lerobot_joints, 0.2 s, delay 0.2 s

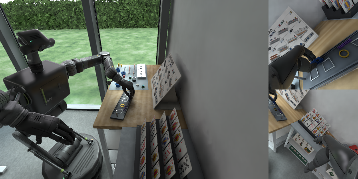R joints 85 64 -32 112 -90 99 -165, 450 -299 233, 1 0 -100, 88 48 1, 96, tips 15 -12 123, 21 106 124, 4 106 125, -13 107 122, -28 104 102. L joints 92 71 -86 127 42 -68 68, 507 286 35, 18 5 -98, -98 -5 -18, 0, tips 15 -39 124, 24 -55 125, 6 -55 126, -10 -43 56, -22 -42 51. Torso joints 183. Base. Camera 837 -506 654, -29 78 -55, 94 33 -3
{"right_j1.pos": 85.3, "right_j2.pos": 64.0, "right_j3.pos": -31.9, "right_j4.pos": 111.5, "right_j5.pos": -89.8, "right_j6.pos": 98.6, "right_j7.pos": -164.9, "right_grip.pos": 100, "right_thumb_x.pos": 15.0, "right_thumb_y.pos": -12.0, "right_thumb_z.pos": 123.1, "right_index_x.pos": 21.1, "right_index_y.pos": 105.7, "right_index_z.pos": 124.2, "right_middle_x.pos": 4.0, "right_middle_y.pos": 106.2, "right_middle_z.pos": 125.3, "right_ring_x.pos": -12.5, "right_ring_y.pos": 106.7, "right_ring_z.pos": 121.6, "right_little_x.pos": -28.1, "right_little_y.pos": 104.4, "right_little_z.pos": 102.2, "left_j1.pos": 91.8, "left_j2.pos": 70.7, "left_j3.pos": -86.5, "left_j4.pos": 126.7, "left_j5.pos": 41.9, "left_j6.pos": -68.4, "left_j7.pos": 67.9, "left_grip.pos": 0, "left_thumb_x.pos": 15.2, "left_thumb_y.pos": -39.5, "left_thumb_z.pos": 124.2, "left_index_x.pos": 23.7, "left_index_y.pos": -54.6, "left_index_z.pos": 125.0, "left_middle_x.pos": 6.0, "left_middle_y.pos": -54.7, "left_middle_z.pos": 125.6, "left_ring_x.pos": -10.2, "left_ring_y.pos": -42.7, "left_ring_z.pos": 55.8, "left_little_x.pos": -22.1, "left_little_y.pos": -42.2, "left_little_z.pos": 51.0, "t1.pos": 182.7, "forward.pos": 0.0, "left.pos": 0.0, "turn_left.pos": 0.0}

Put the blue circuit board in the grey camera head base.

{"right_j1.pos": 85.3, "right_j2.pos": 64.0, "right_j3.pos": -31.9, "right_j4.pos": 111.5, "right_j5.pos": -89.8, "right_j6.pos": 98.6, "right_j7.pos": -164.9, "right_grip.pos": 100, "right_thumb_x.pos": 14.9, "right_thumb_y.pos": -11.9, "right_thumb_z.pos": 123.1, "right_index_x.pos": 21.1, "right_index_y.pos": 105.6, "right_index_z.pos": 124.3, "right_middle_x.pos": 3.9, "right_middle_y.pos": 106.2, "right_middle_z.pos": 125.3, "right_ring_x.pos": -12.6, "right_ring_y.pos": 106.7, "right_ring_z.pos": 121.6, "right_little_x.pos": -28.2, "right_little_y.pos": 104.3, "right_little_z.pos": 102.2, "left_j1.pos": 96.8, "left_j2.pos": 74.7, "left_j3.pos": -82.0, "left_j4.pos": 127.8, "left_j5.pos": 51.4, "left_j6.pos": -71.2, "left_j7.pos": 61.3, "left_grip.pos": 13, "left_thumb_x.pos": 15.1, "left_thumb_y.pos": -32.4, "left_thumb_z.pos": 124.2, "left_index_x.pos": 23.7, "left_index_y.pos": -62.0, "left_index_z.pos": 124.9, "left_middle_x.pos": 6.0, "left_middle_y.pos": -62.0, "left_middle_z.pos": 125.5, "left_ring_x.pos": -10.2, "left_ring_y.pos": -40.7, "left_ring_z.pos": 57.8, "left_little_x.pos": -22.1, "left_little_y.pos": -41.7, "left_little_z.pos": 53.0, "t1.pos": 182.7, "forward.pos": -0.1, "left.pos": 0.1, "turn_left.pos": 0.0}
